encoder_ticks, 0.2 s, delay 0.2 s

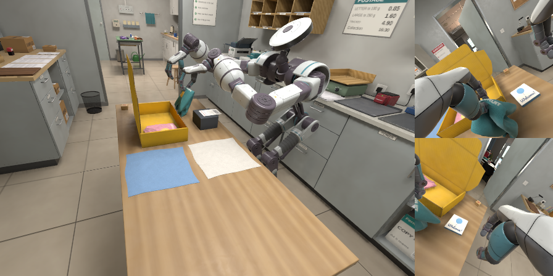R joints 108 59 -49 108 64 -89 39, 779 -330 178, 1 0 -100, 100 1 1, 31, tips 22 32 153, 30 84 155, 6 84 155. L joints 116 20 -68 110 31 -100 72, 785 -92 167, 31 0 -95, -95 0 -31, 0, tips 21 -50 151, 31 -70 155, 6 -68 154. Torso joints 287. Base. Camera 1143 1017 525, -37 -77 -52, -92 39 7
3280,2719,1494,3278,2773,1033,2495,31,22,32,153,30,84,155,6,84,155,3370,2271,1272,3297,2401,909,2868,0,21,-50,151,31,-70,155,6,-68,154,287,0,0,2048

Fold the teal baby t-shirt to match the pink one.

3281,2719,1494,3279,2772,1032,2495,31,22,33,153,30,84,155,6,84,155,3347,2276,1267,3336,2395,884,2888,0,24,-69,144,29,-55,148,6,-62,151,287,0,0,2048
